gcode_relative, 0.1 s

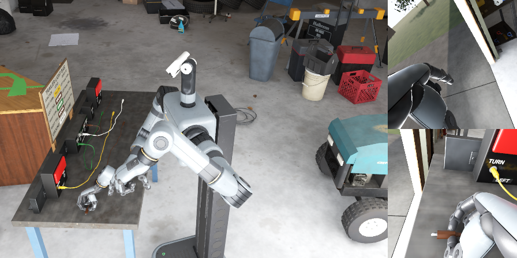R 550 -24 890, 18 42 -89, 76 -63 -14, 0, tips 16 32 108, 25 55 109, 6 44 66, -13 41 58. L 402 455 1426, 0 0 -100, -100 0 0, 71, tips 17 13 122, 29 -105 124, 6 -44 75, -13 -40 67. Base. Camera 515 1303 2251, -29 -77 -57, -94 34 3

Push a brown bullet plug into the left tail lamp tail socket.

T1 G91 G1 X0.2 Y-5.9 Z13.9 A0.5 B0.2 C-3.2 S0.0
